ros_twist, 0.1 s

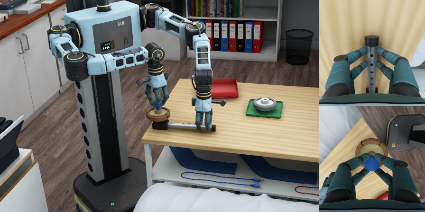R 441 -4 903, 0 0 -100, -100 3 0, 8, tips 20 -11 130, 19 13 130, -19 12 130, -19 -12 130. L 588 121 809, 0 0 -100, 64 -77 0, 17, tips 19 16 130, 19 -17 130, -19 -17 130, -19 17 130. Base. Camera 1891 -964 1769, -74 49 -45, 58 81 -6

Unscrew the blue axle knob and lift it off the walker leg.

right_twist: {linear: {x: -0.004, y: 0.001, z: 0.000}, angular: {x: 0.00, y: 0.01, z: 1.89}}
right_gripper: {position: 0.000}
right_thumb: {thumb_x: 0.000, thumb_y: 0.000, thumb_z: 0.000}
right_index: {index_x: 0.005, index_y: 0.010, index_z: 0.010}
right_middle: {middle_x: 0.005, middle_y: 0.010, middle_z: 0.006}
right_ring: {ring_x: 0.000, ring_y: 0.000, ring_z: 0.000}
left_twist: {linear: {x: 0.000, y: 0.000, z: 0.000}, angular: {x: 0.00, y: 0.00, z: 0.00}}
left_gripper: {position: 0.003}
left_thumb: {thumb_x: 0.000, thumb_y: 0.000, thumb_z: 0.000}
left_index: {index_x: 0.000, index_y: 0.000, index_z: 0.000}
left_middle: {middle_x: 0.000, middle_y: 0.000, middle_z: 0.000}
left_ring: {ring_x: 0.000, ring_y: 0.000, ring_z: 0.000}
cmd_vel: {linear: {x: 0.000, y: 0.000}, angular: {z: 0.00}}
